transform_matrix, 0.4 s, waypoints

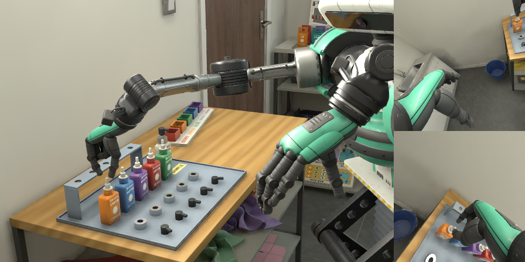R 672 -97 139, 0 0 -100, 82 -57 0, 9, tips 16 30 124, 16 63 126, 6 45 64, -10 42 56, -22 41 51. L 370 363 274, 0 0 -100, -100 0 0, 96, tips 15 12 123, 21 -106 124, 4 -106 125, -13 -107 122, -28 -104 102. Base. Camera 623 1029 636, -14 -93 -34, -99 16 -3
right matrix: 0.573 0.819 0.001 0.672 0.819 -0.573 -0.003 -0.097 -0.002 0.003 -1.000 0.139; gripper: 0.009; thumb: 0.016 0.030 0.124; index: 0.016 0.063 0.126; middle: 0.006 0.045 0.064; ring: -0.010 0.042 0.056; little: -0.022 0.041 0.051
left matrix: -0.001 -1.000 -0.001 0.370 -1.000 0.001 -0.001 0.363 0.001 0.001 -1.000 0.274; gripper: 0.096; thumb: 0.015 0.012 0.123; index: 0.021 -0.106 0.124; middle: 0.004 -0.106 0.125; ring: -0.013 -0.107 0.122; little: -0.028 -0.104 0.102
base: 0.000 0.000 0.000

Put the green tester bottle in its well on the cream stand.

right matrix: 0.566 0.825 0.000 0.672 0.825 -0.566 -0.004 -0.097 -0.003 0.003 -1.000 0.165; gripper: 0.015; thumb: 0.016 0.026 0.124; index: 0.015 0.068 0.126; middle: 0.006 0.043 0.072; ring: -0.010 0.040 0.062; little: -0.021 0.040 0.058
left matrix: -0.001 -1.000 -0.001 0.370 -1.000 0.001 -0.001 0.364 0.001 0.001 -1.000 0.274
base: 0.000 0.000 0.001
